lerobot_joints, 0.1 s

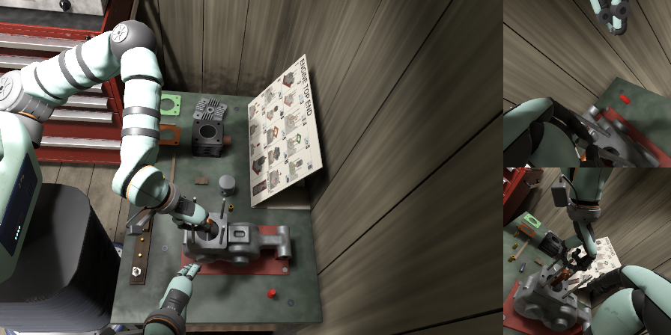R joints 66 76 -23 112 135 -82 8, 475 -184 1082, 7 20 -98, 37 91 21, 81, tips 13 -10 103, 18 89 104, 3 90 105. L joints 130 40 -95 110 100 -84 121, 487 -32 1022, 4 0 -100, -100 9 -3, 0, tips 16 -31 90, 16 -46 92, 6 -37 53. Torso joints 188. Base. Camera 512 -331 1797, 12 51 -85, 99 -2 13
{"right_j1.pos": 65.6, "right_j2.pos": 76.0, "right_j3.pos": -23.1, "right_j4.pos": 111.9, "right_j5.pos": 135.3, "right_j6.pos": -81.8, "right_j7.pos": 7.5, "right_grip.pos": 100, "right_thumb_x.pos": 12.7, "right_thumb_y.pos": -10.4, "right_thumb_z.pos": 103.3, "right_index_x.pos": 17.7, "right_index_y.pos": 89.0, "right_index_z.pos": 104.3, "right_middle_x.pos": 3.4, "right_middle_y.pos": 89.6, "right_middle_z.pos": 105.3, "left_j1.pos": 130.1, "left_j2.pos": 40.3, "left_j3.pos": -95.4, "left_j4.pos": 110.0, "left_j5.pos": 100.4, "left_j6.pos": -83.5, "left_j7.pos": 121.4, "left_grip.pos": 0, "left_thumb_x.pos": 15.8, "left_thumb_y.pos": -30.5, "left_thumb_z.pos": 90.4, "left_index_x.pos": 15.7, "left_index_y.pos": -45.9, "left_index_z.pos": 92.1, "left_middle_x.pos": 5.6, "left_middle_y.pos": -36.9, "left_middle_z.pos": 53.3, "t1.pos": 188.4, "forward.pos": 0.0, "left.pos": 0.0, "turn_left.pos": 0.0}

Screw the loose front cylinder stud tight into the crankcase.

{"right_j1.pos": 65.7, "right_j2.pos": 76.1, "right_j3.pos": -23.1, "right_j4.pos": 112.0, "right_j5.pos": 135.5, "right_j6.pos": -81.9, "right_j7.pos": 7.6, "right_grip.pos": 100, "right_thumb_x.pos": 12.6, "right_thumb_y.pos": -10.3, "right_thumb_z.pos": 103.3, "right_index_x.pos": 17.8, "right_index_y.pos": 89.0, "right_index_z.pos": 104.3, "right_middle_x.pos": 3.4, "right_middle_y.pos": 89.6, "right_middle_z.pos": 105.3, "left_j1.pos": 119.1, "left_j2.pos": 48.9, "left_j3.pos": -86.4, "left_j4.pos": 112.2, "left_j5.pos": 93.6, "left_j6.pos": -67.2, "left_j7.pos": 82.7, "left_grip.pos": 0, "left_thumb_x.pos": 16.4, "left_thumb_y.pos": -45.0, "left_thumb_z.pos": 82.0, "left_index_x.pos": 19.3, "left_index_y.pos": -31.7, "left_index_z.pos": 81.8, "left_middle_x.pos": 5.6, "left_middle_y.pos": -36.9, "left_middle_z.pos": 53.2, "t1.pos": 187.6, "forward.pos": -0.1, "left.pos": 0.1, "turn_left.pos": 0.0}
